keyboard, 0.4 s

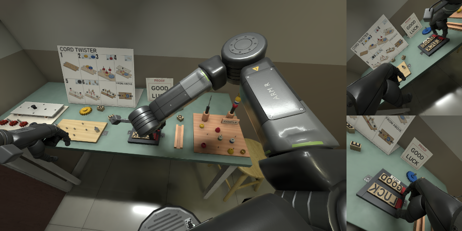R -83 471 341, 0 100 -1, 10 1 100, 23, tips 15 20 124, 15 74 125, 7 44 75, -10 40 66, -22 39 60. L -360 381 203, 0 100 0, -15 0 -99, 24, tips 16 -20 124, 16 -73 125, 6 -43 74, -10 -40 66, -21 -39 59. Base. Head -20 45. Camera 526, 1 73 69, 100 -1 0

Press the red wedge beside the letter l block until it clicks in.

R> f2 s1 x17 thumb 0 13 0 index 0 -11 0
